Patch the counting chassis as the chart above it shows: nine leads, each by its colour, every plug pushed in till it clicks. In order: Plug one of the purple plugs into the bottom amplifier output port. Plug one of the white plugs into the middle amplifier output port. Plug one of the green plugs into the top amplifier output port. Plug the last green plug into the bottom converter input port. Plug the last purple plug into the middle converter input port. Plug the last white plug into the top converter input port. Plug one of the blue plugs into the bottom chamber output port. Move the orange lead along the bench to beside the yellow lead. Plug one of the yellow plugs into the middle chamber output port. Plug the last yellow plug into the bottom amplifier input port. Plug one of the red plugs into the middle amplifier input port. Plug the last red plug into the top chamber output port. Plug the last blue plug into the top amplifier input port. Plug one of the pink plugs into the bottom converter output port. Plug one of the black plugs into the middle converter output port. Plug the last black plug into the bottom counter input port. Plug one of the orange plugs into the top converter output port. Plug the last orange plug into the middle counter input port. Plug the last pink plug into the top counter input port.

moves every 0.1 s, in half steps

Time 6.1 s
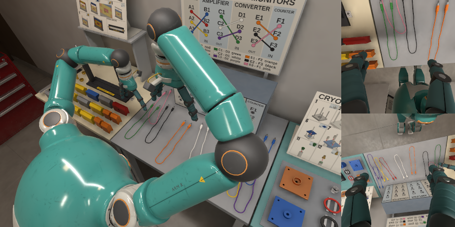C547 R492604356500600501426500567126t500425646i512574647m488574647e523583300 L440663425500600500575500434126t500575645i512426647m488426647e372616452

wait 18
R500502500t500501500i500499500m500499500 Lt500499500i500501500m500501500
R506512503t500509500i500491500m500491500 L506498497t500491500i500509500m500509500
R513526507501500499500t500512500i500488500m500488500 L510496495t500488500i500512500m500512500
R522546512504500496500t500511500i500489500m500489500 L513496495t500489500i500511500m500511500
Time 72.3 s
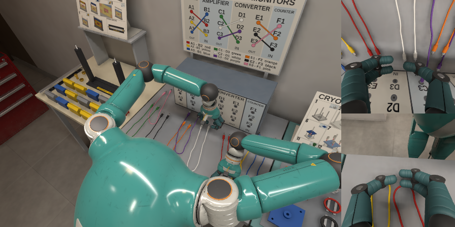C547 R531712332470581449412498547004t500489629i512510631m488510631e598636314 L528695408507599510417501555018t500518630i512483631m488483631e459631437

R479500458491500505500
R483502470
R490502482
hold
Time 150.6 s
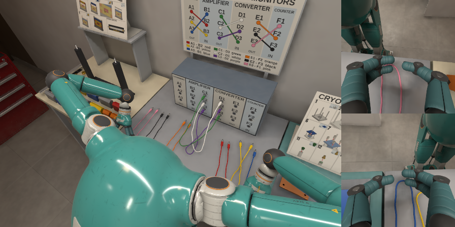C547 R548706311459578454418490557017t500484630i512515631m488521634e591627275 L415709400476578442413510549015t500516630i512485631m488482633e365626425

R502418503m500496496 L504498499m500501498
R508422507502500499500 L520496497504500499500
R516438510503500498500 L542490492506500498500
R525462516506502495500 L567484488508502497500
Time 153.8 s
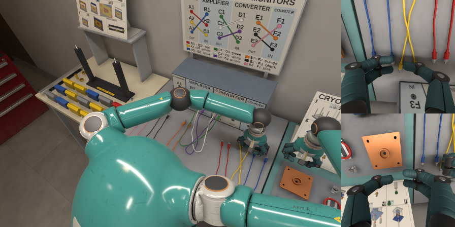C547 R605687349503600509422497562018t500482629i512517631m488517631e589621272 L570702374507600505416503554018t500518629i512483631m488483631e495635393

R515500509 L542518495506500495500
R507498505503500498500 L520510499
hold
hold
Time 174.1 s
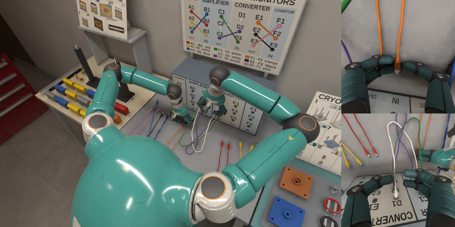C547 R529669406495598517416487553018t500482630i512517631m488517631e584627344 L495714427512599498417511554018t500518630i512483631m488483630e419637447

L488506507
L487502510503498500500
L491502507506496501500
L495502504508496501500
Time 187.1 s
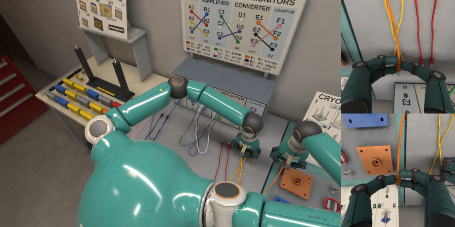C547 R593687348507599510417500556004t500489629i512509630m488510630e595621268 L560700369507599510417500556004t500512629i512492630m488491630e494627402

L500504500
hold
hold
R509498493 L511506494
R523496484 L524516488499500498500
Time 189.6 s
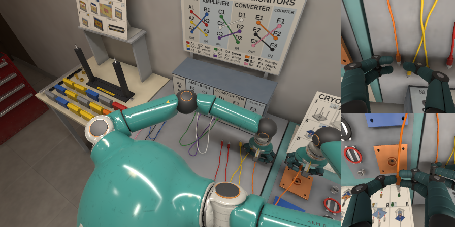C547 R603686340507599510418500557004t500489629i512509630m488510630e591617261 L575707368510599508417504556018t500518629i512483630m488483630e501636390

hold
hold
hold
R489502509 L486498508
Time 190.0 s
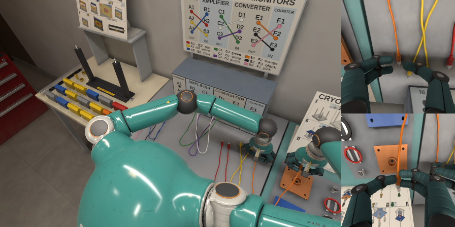C547 R603686340507599510418500557004t500489629i512509630m488510630e591617261 L575707368510599508417503556018t500518629i512483630m488483630e501636390

R472504520501500502500 L471492518501500502500
R452504536504498505500 L450484537
R437506546505498506500 L435478547502500503500e459468574
R432514549504498505500 L427478550501500504500e455466572
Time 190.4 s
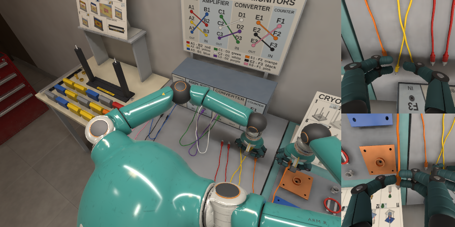C547 R594687347504599512417497556004t500489629i512509630m488510631e594620266 L565704375509599510417502556018t500518629i512483630m488483630e495631402

R435526547504498505500 L429478546501498504500e452466564
R450548537504498505500 L447484537
R469568525 L469488522500500503500
R490580516501500502500e514528530 L486498508
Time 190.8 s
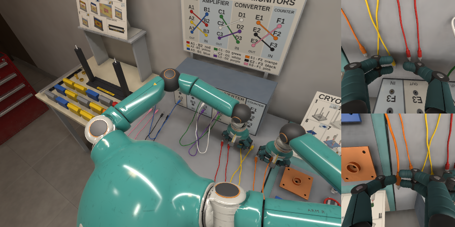C547 R583697355502599514417494555004t500489629i512509630m488510631e599627276 L553700383507599510417500556018t500518629i512483630m488483630e486626413

R504578515 L497498502
R511568517
R512552518
R511532514
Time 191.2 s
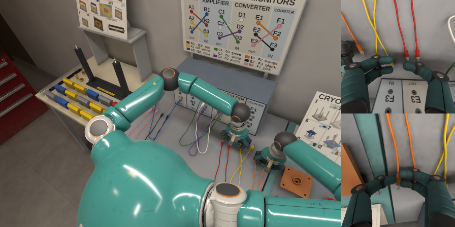C547 R585712359501599515417493555004t500489629i512509630m488510631e602634281 L553700383507599510417500556018t500518629i512483630m488483630e486626413

R506520508
R502510503t500508494i500494496m500492495
Rt500500498i500502499m500501498
R500502500t500494501i500507501m500506500
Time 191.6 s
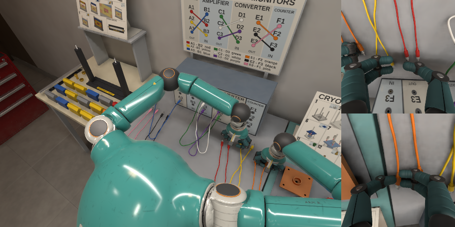C547 R586714360502599515417493555005t500488629i512510630m488510630e602635282 L553700383507599510417500556018t500518629i512483630m488483630e486626413

Rt500493501i500508501m500507500
R499496498t500493502i500508501m500507501
R499488498t500494501i500506501m500503500
R500474500i500502500m500501500
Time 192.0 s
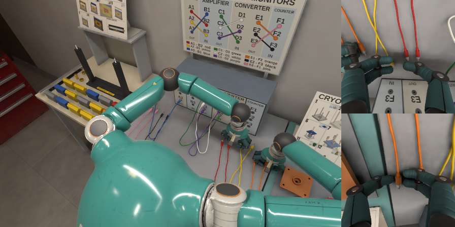C547 R586713360502599515417493555020t500481630i512518631m488518631e602635282 L553700383507599510417500556018t500518629i512483630m488483630e486626413

R501464502t500500499i500499500
R500466500t500501500
R500476500t500502500
R500486500
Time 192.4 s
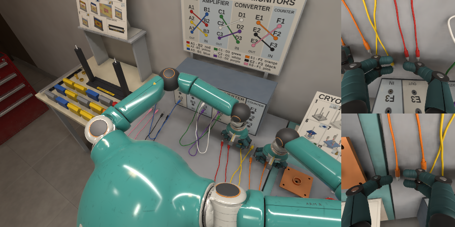C547 R586707360502599515417493555019t500481629i512517631m488518630e601632281 L553700383507599510417500556018t500518629i512483630m488483630e486626413

hold
R500500500
hold
hold
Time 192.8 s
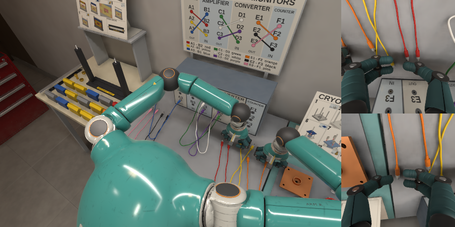C547 R586706360502599515417493555018t500482629i512517631m488518630e601632281 L553700383507599510417500556018t500518629i512483630m488483630e486626413

hold
R500484500
R500466500
R501444502 L500500500
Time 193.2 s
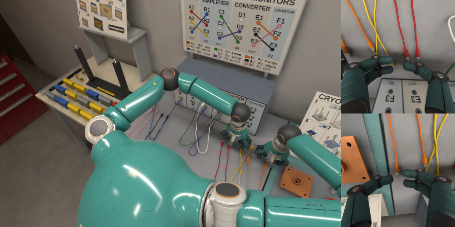C547 R586701360502599515417493555018t500482629i512517631m488518630e601631280 L553700383507599510417500556018t500518629i512483630m488483630e486626413

R504428502 L503502500500496500500
R511432507501502502500 L508504504500490497500
R518448513501506504500 L513504507499484496500
R528470519501508504500 L520506509497476493500
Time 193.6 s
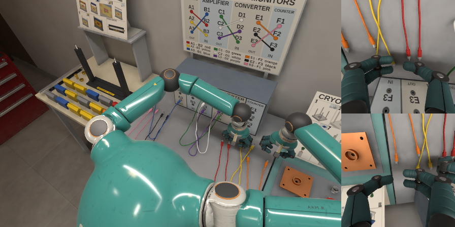C547 R589688362500599516419491557018t500482629i512517631m488518630e600627279 L555700384508599510412502548018t500518629i512483630m488483630e487627413

R534486524502510506500 L526508510497470493500
R534496524502510506500 L527510512498468491500
R532498521502508503500 L524508511498470491500
R525498516502506503500 L517506509497478493500
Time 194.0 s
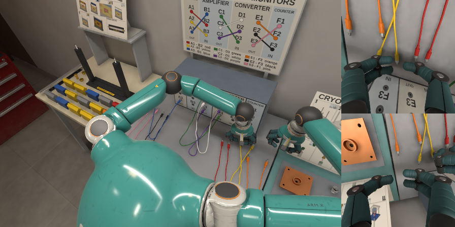C547 R596687367498598517423487562018t500482629i512517631m488518630e601628282 L561702386512599510404509526018t500518629i512483630m488483630e488629412

R516498510501506502500 L512504506499486496500
R507500505
R502500503 L503500500499498498500
L500500500
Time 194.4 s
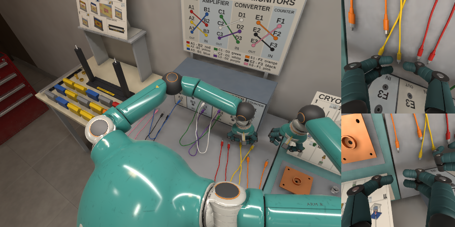C547 R597686368497598518424486564018t500482629i512517631m488518630e601629283 L562703387513599510403510522018t500518629i512483630m488483630e488630411

L498500501500500500500
L500500500
L501508502501500502500
L502518503501502504500
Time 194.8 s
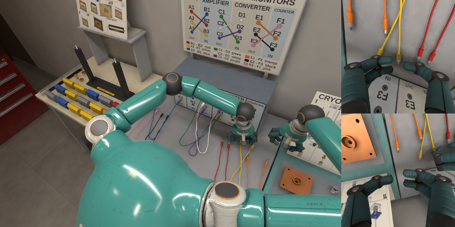C547 R597686368498598518424487564018t500482629i512517631m488518630e601629283 L562703387512599510403510522018t500518629i512483630m488483630e488630411

L504532502502502506500
L505542503502500506500
L504544505501500504500e511522488
Re499494498 L502536503
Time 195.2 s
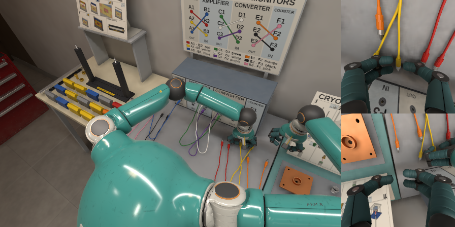C547 R597687368498598518424487564018t500482629i512517631m488518630e601629283 L563713388508599511403505523018t500518629i512483630m488483630e491635409

L500526500
L500518500t500496500i500504500m500504500
L500512500m500505500
Lt500496500i500505500m500505500
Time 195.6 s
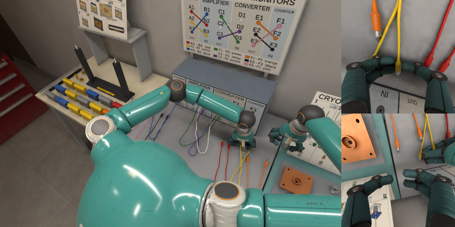C547 R597686368498598518424487564018t500482629i512517631m488518630e601628283 L563716388508599511403506523013t500515629i512485630m488485631e491637408

R500500500 L500504500t500497501i500504501m500505500
Li500504501m500505500
L500506500t500502501i500504501m500499500
L500506500501500502500i500504501m500499500
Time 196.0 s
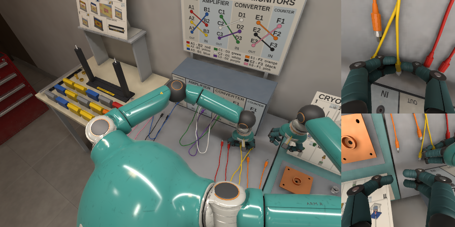C547 R597686368498598518424487564018t500482629i512517631m488518630e601628283 L563715388508599511403506523007t500514629i512490630m488489631e491637408

L498502501t500498498i500501499m500503498
L498496501t500492496i500504498m500508497
R498500501 L496480501t500487492i500507496m500511494
R493500503 L493464501t500487492i500509495m500512494
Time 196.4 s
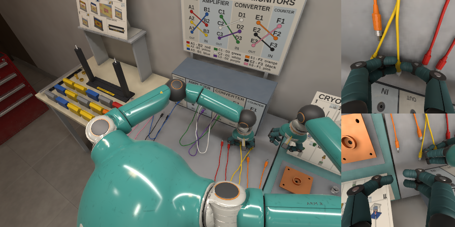C547 R597686368498598518424487564018t500482629i512517631m488518630e601628283 L562714388508599512403505523004t500512628i512491630m488490630e491636408

R479504512499500498500 L477456503i500510495
R463510524498502497500 L459458507500500503500t500488493
R446522535495502494500 L440462512499498506500t500487492
R434536540494502492500 L428470512499498506500m500512494e460464540
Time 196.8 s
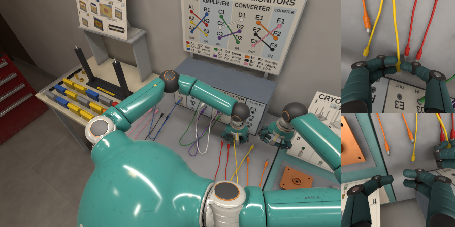C547 R589689373500599516425490565018t500482629i512517631m488518630e602631290 L554705389506599512403503522004t500512629i512491630m488491630e486630415

R434550540494502492500 L428476512501498504500e457462537
R442554536497502493500 L436480510501498504500
R457544527498502494500 L452486507501498504500
R474530516498502497500 L470492504
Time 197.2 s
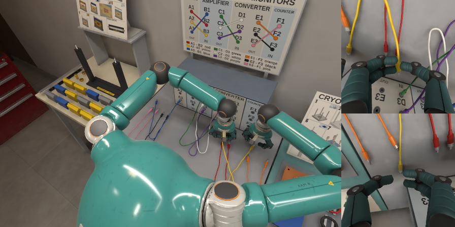C547 R577700381506599512425496567018t500482629i512517631m488518630e603638305 L540700392503599513402501521003t500512629i512491630m488491631e477623422

R488514507 L486496501
R497504502 L497498500500500503500
hold
hold
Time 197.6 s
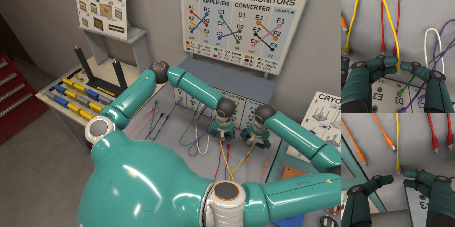C547 R576701381506599512426497567018t500482629i512517631m488518630e603639307 L539700392502599512402500521003t500512629i512491630m488491631e476623422

R500510500
R498520501
R498534501500498500500e499508506
R500542503
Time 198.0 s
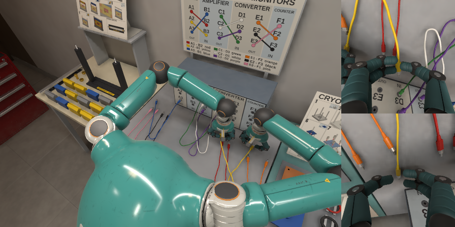C547 R576707382506599512425497566018t500482629i512517631m488518630e603641307 L539700392502599512402499521003t500512629i512491630m488491631e476623422

R498540501
R498536501
R498526501
R500516500
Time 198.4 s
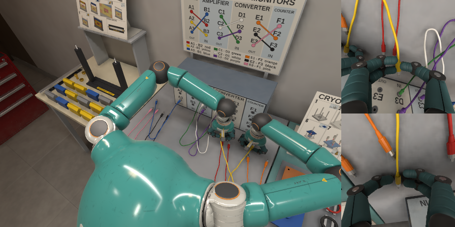C547 R576713382506599512425497566018t500482629i512517631m488518630e602644308 L539700392502599512402499521003t500512629i512491630m488491631e476623422

R500508500
R500504500497500500500
hold
R500500500500500500500t500503500i500496500m500496500
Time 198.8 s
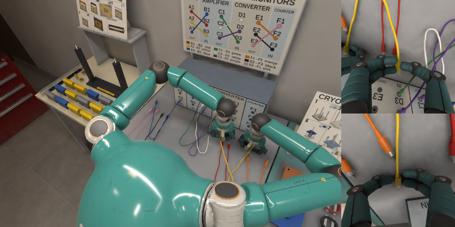C547 R576714382506599511425498566018t500482629i512517630m488517630e602645309 L539700392502599512402499521003t500512629i512491630m488491631e476623422

R502502499t500504500m500495500
Rt500504500i500495500 L500500500
R500502500t500504500i500496500m500495500
Ri500496501m500495500
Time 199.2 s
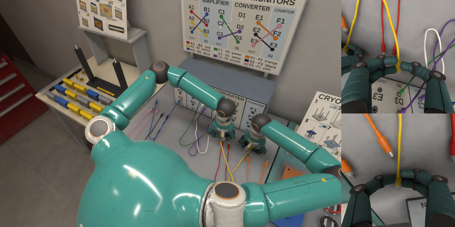C547 R576714382506599511425497566008t500487629i512512630m488512631e602645309 L539700392502599512402499521003t500512629i512491630m488491631e476623422

Rt500503500i500496501m500495500
Rt500499500i500501501m500499500
Rt500505497i500497498m500496497
Rt500510494i500492496m500491495
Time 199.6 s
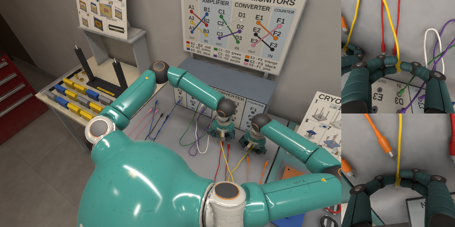C547 R576714382506599511425497566006t500487629i512510630m488510630e602645309 L539700392502599512402499521003t500512629i512491630m488491631e476623422

Rt500514491i500489494m500488493
hold
hold
hold
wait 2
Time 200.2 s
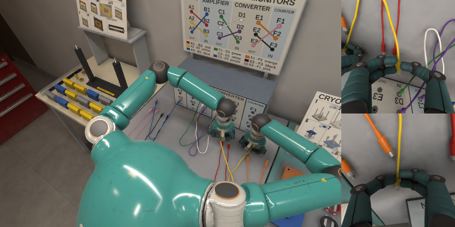C547 R576714382506599511425497566004t500489628i512509629m488510630e602645309 L539700392502599512402499521003t500512629i512491630m488491631e476623422

R500494500
R500486500
R500472500
R500462500
